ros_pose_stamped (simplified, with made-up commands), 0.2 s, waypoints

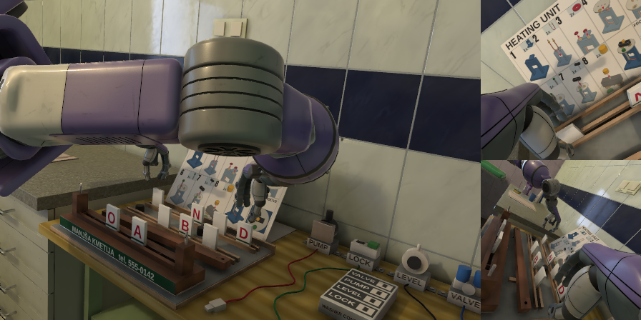R 516 -283 189, 16 26 -95, 47 83 31, 35, tips 15 22 124, 24 72 125, 6 72 125, -10 40 66. L 645 161 131, 0 0 -100, -100 -4 0, 36, tips 15 -21 124, 24 -73 125, 6 -72 125, -10 -40 66. Base. Camera -95 -699 446, 79 58 -21, 61 -79 11
right_pose: {position: {x: 0.5159, y: -0.2835, z: 0.1886}, orientation: {x: 0.255, y: 0.954, z: 0.150, w: 0.042}}
right_gripper: {position: 0.0354}
right_thumb: {thumb_x: 0.0150, thumb_y: 0.0217, thumb_z: 0.1241}
right_index: {index_x: 0.0238, index_y: 0.0724, index_z: 0.1255}
right_middle: {middle_x: 0.0059, middle_y: 0.0718, middle_z: 0.1253}
right_ring: {ring_x: -0.0104, ring_y: 0.0402, ring_z: 0.0661}
left_pose: {position: {x: 0.6447, y: 0.1608, z: 0.1307}, orientation: {x: 0.722, y: -0.692, z: 0.002, w: 0.001}}
left_gripper: {position: 0.0363}
left_thumb: {thumb_x: 0.0147, thumb_y: -0.0210, thumb_z: 0.1242}
left_index: {index_x: 0.0241, index_y: -0.0726, index_z: 0.1252}
left_middle: {middle_x: 0.0065, middle_y: -0.0720, middle_z: 0.1252}
left_ring: {ring_x: -0.0100, ring_y: -0.0403, ring_z: 0.0659}
base: {forward: 0.0000, left: 0.0000, turn_left: 0.000}

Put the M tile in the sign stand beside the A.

right_pose: {position: {x: 0.5158, y: -0.2834, z: 0.1887}, orientation: {x: 0.255, y: 0.954, z: 0.150, w: 0.042}}
right_gripper: {position: 0.0353}
right_thumb: {thumb_x: 0.0147, thumb_y: 0.0214, thumb_z: 0.1242}
right_index: {index_x: 0.0238, index_y: 0.0721, index_z: 0.1255}
right_middle: {middle_x: 0.0059, middle_y: 0.0720, middle_z: 0.1254}
right_ring: {ring_x: -0.0104, ring_y: 0.0403, ring_z: 0.0661}
left_pose: {position: {x: 0.6686, y: 0.1723, z: 0.1217}, orientation: {x: 0.713, y: -0.701, z: 0.002, w: -0.006}}
left_gripper: {position: 0.0365}
left_thumb: {thumb_x: 0.0154, thumb_y: -0.0210, thumb_z: 0.1238}
left_middle: {middle_x: 0.0064, middle_y: -0.0727, middle_z: 0.1252}
left_ring: {ring_x: -0.0099, ring_y: -0.0403, ring_z: 0.0660}
base: {forward: -0.0002, left: 0.0001, turn_left: 0.000}
